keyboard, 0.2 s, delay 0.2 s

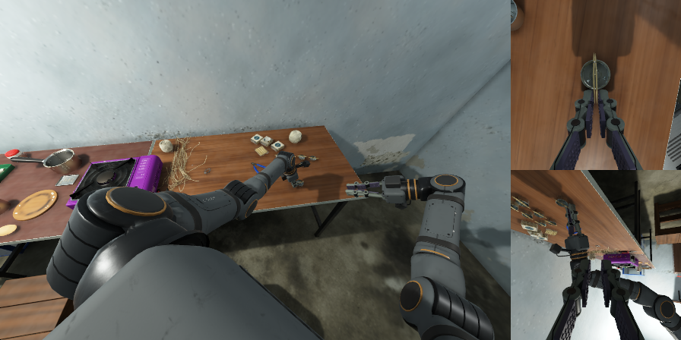R 350 521 340, -73 57 37, -42 6 -91, 14. L 202 740 520, 33 94 11, 31 0 -95, 6. Camera 760, 0 77 64, 100 0 0

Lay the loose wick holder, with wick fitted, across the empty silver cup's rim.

L> z14
